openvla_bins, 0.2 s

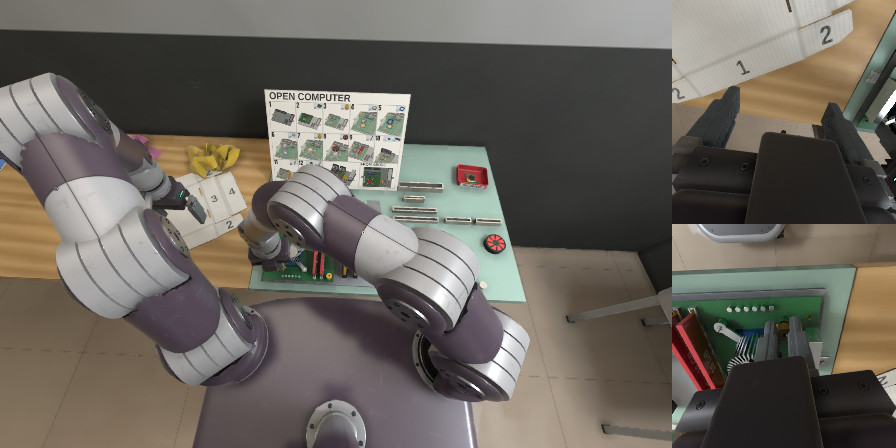R -164 116 806, 0 48 87, -100 9 -5, 14. L -401 -20 758, 0 48 88, 100 5 -2, 94. Base. Camera 807, 0 -48 -88

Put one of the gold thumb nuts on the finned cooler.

128 128 128 128 167 198 0 128 128 128 128 128 128 255 128 128 128
